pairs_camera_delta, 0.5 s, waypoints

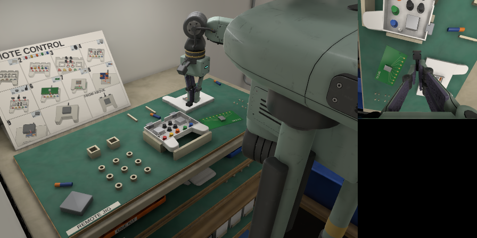R 54 -76 993, 2 85 53, -80 -31 51, 5. Base. Camera 551, -1 -85 -53

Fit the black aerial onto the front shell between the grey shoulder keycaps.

position x=-86 y=+20 z=-35 rotation rx=-0.9 ry=-42.3 rz=-26.3 grip=-5 | base forward=+0 left=+0 turn_left=+0.0
